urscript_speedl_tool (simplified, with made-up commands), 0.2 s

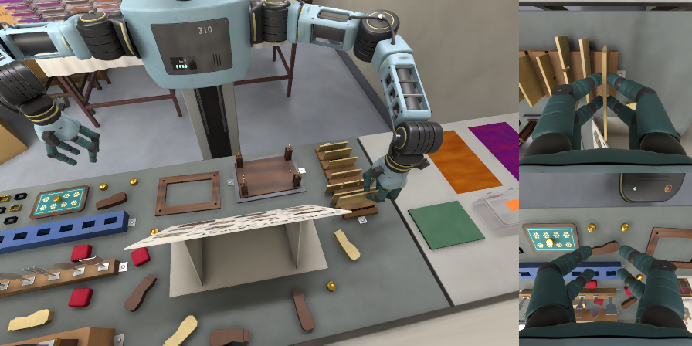R -477 509 415, 0 100 0, 98 0 19, 33, tips 19 -25 131, 19 25 131, -19 25 131, -19 -25 131. L 317 589 341, 0 100 0, 18 0 -98, 0, tips 19 6 130, 19 -8 131, -19 -7 130, -19 7 130. Base. Camera 691, 0 82 57, 100 1 0

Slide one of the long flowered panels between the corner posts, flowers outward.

right: speedl(in_tool([0.000, 0.000, 0.000, 0.00, 0.00, 0.00]), a=5)
right: rq_move(179)
right: set_thumb([0.000, 0.000, 0.000])
right: set_index([0.000, 0.000, 0.000])
right: set_middle([0.000, 0.000, 0.000])
right: set_ring([0.000, 0.000, 0.000])
left: speedl(in_tool([-0.129, -0.068, -0.172, -0.01, 0.01, 0.12]), a=5)
left: rq_move(255)
left: set_thumb([0.000, 0.000, 0.000])
left: set_index([0.000, 0.000, 0.000])
left: set_middle([0.000, 0.000, 0.000])
left: set_ring([0.000, 0.000, 0.000])
set_base([0.000, 0.000, 0.00])
